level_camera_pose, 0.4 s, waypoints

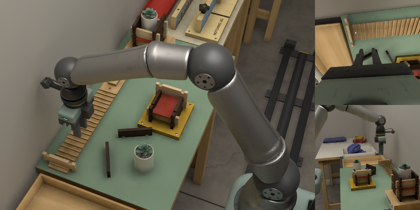R -194 1012 781, 1 100 0, 38 0 93, 24. Camera 1135, 2 76 65, 100 -2 0
R452753445501600500538500593024

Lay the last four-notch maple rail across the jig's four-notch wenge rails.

R435766434500600500537500593024
